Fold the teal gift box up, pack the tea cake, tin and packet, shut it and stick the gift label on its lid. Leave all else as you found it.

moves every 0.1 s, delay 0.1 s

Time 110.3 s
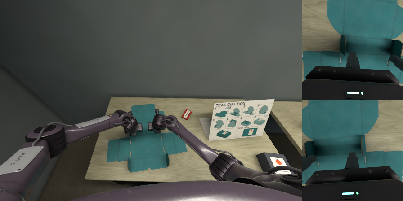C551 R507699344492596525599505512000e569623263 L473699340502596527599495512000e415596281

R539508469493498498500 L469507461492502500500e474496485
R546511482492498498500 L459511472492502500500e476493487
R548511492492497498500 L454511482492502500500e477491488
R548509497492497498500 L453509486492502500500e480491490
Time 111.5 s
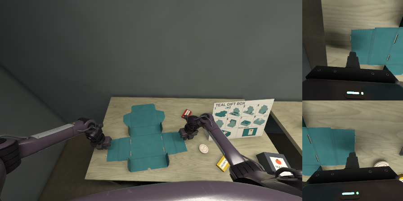C551 R562708329498600494598503520000e584620260 L423707313503600494600497503000e392589267

R506521500 L495522498
R502515499 L500515499
R500508499 L500507500
L500502499
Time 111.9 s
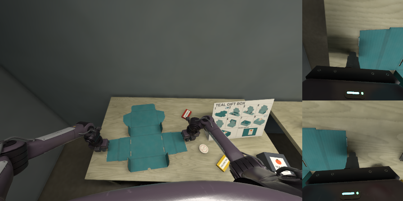C551 R566716329499600492598503520000e584619263 L419716312503600493600497503000e395593268

hold
hold
hold
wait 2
Le503498505
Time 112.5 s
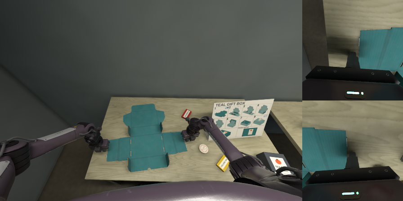C551 R566717330499600492598502520000e584619264 L418716312503600494600497503000e396593269

L501499499
hold
hold
hold
R496500500 L504499499500499500500
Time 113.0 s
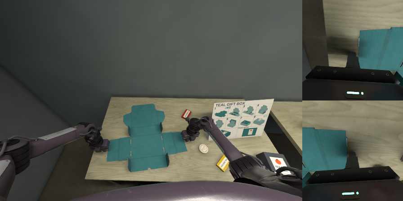C551 R566717330499600492598502520000e584619264 L419717312503600494600497503000e396593269

R492500501 L508499499
R490500501 L509499500
R492499500502499501500 L506499500501500500500
R494497499507500502500 L503497499506499501500
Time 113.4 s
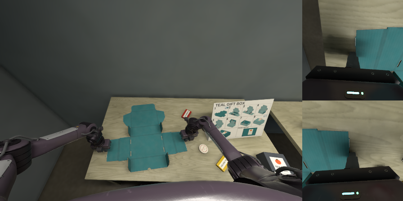C551 R564717330499600493598502520000e582619264 L421716312503600494600498504000e396593269

R496494498513501503500 L504494499513499500500
R496490497519501505500 L504490499520500500500
R495488497524500506500 L506487499525500500500
R493484497525500508500 L508484499526499499500
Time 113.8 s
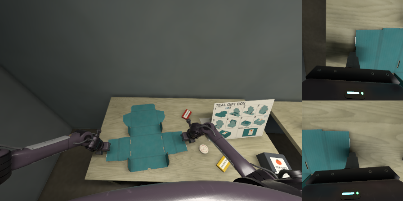C551 R564714330496599515598502519000e590619252 L421714312501599516600499504000e389591261

R489478497523501510500 L511478501524498497500
R482468497513506511500 L517468502515494493500e485487482
R475459496502510511500 L525459502505490489500e487483489
R468458496498507512500 L532458505502492487500e491485494
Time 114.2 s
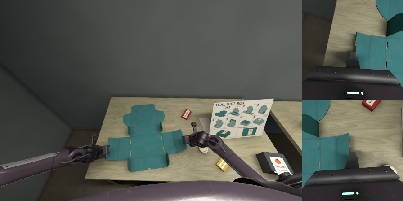C551 R559702330486591540599510513000e600614237 L425702313503591542599491511000e380586251

R463463495499503512500 L537463505502497488500
R460469494 L541469505501500493500
R457475493 L544475505
R454481493500499497500 L546482505500500503500
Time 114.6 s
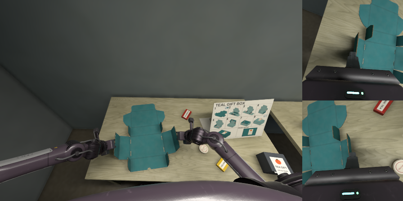C551 R543688328477589539597521508000e598615232 L442687315513589543596479516000e378582249

R453487493500499493500 L547487505499500507500
R455493494501500492500 L547493505498501508500e531523535
R457499494501500492500e490506527 L544499505499500509500e538525535
R460506494501500493500e490505533 L542505505499500508500e541526529
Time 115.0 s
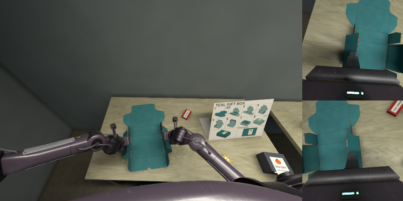C551 R523683325486591540599512509000e591619237 L462683317504591542598488516000e387590261

R464509494500500495500e487505531 L539509504499500505500e539524521
R478507495e490503519 L523507502
R494499497e497501504 L505500499500501501540
R512480498e501501485 L488484497499507502540
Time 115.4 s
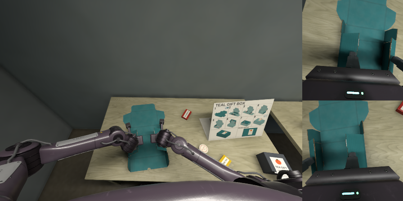C551 R511686323492591540599505509000e587621248 L474686319498591541599495516000e401599269

R521465495499499499500 L477470497497515503540
R507476479498499499500 L475471509496522505540
R485495462498500499500 L477481523494528507540
R472509457498500499500 L483495534493530507540
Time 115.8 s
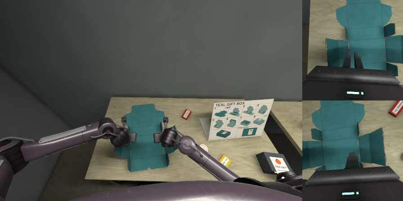C551 R514676318492592538599505510000e589621241 L466675322503593536599501490018e395592269

R469516459498499499500 L489506540494530507540e511485523
R469518459498499499500 L493511540494531507540e519488527
R469517457498500499500 L494512537494531507534e525491527
R469516457498499499500 L494517530494530507500e529495525
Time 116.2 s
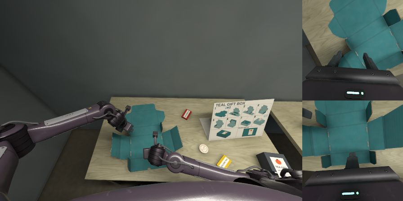C551 R501683299494593535599503510000e591618253 L461678338507597524583508445075e398585277

R470515458498499499500 L495524522494530507500e534498524
R471515459497499500500 L496530512494531507500
R473515463497499500500 L498532503495531507500
R473517468498499499500 L499532498495530507500
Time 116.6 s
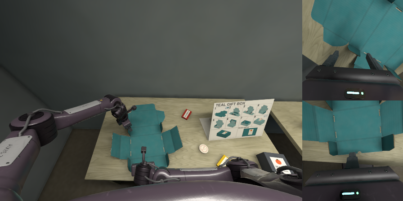C551 R488689282494594532599502511000e581620262 L459690347505599511548508413088e413584288

R473519475498499499500 L499530496495528507500
R474522485498499499500 L499526496496520505500
R476524493498499499500 L500524497498510502500
R480523499498500500500 L500521497500504501500
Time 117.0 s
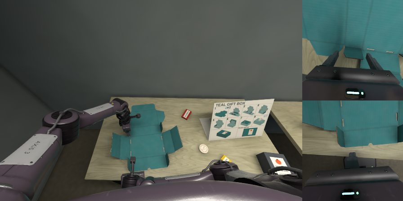C551 R476699274496595530599501512000e567624261 L459703346500600503514503401088e428588291

R482521502498500500500 L500516498
R485519502497499499500 L500509498
R488516502
R493509501
